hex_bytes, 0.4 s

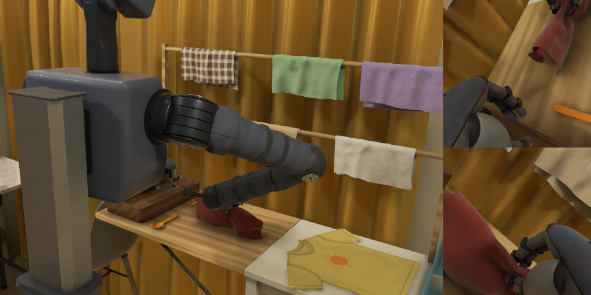R 46 610 1340, 17 88 45, 31 -48 82, 1, tips 16 40 123, 23 56 124, 7 57 124, -10 43 56, -22 42 51. L -183 578 1456, 0 100 0, -96 0 -29, 26, tips 15 -26 124, 24 -67 126, 6 -68 125, -10 -40 66, -21 -39 59. Base. Camera 680, 1 28 96, 100 -4 0

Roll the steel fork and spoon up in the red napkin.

83F69182A80280B7EDFFF800800800800800800800800800800800800800800800800800800800800800B86800800800800800800800800800800800800800800800800800800
